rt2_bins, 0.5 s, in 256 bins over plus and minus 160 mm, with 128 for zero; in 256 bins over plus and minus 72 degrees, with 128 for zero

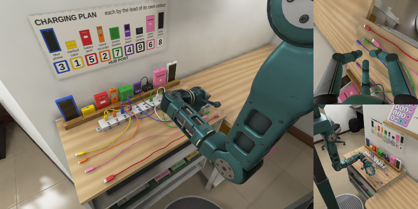R 362 -201 81, 14 -63 -76, 14 77 -62, 22, tips 0 -19 152, 17 10 152, -17 10 152. Base. Camera 10 283 592, 61 -42 -67, -55 -83 1

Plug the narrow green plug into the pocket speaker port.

0 125 113 110 114 146 138 217 128 128 128 128 128 128 128 128 128 128 128 128
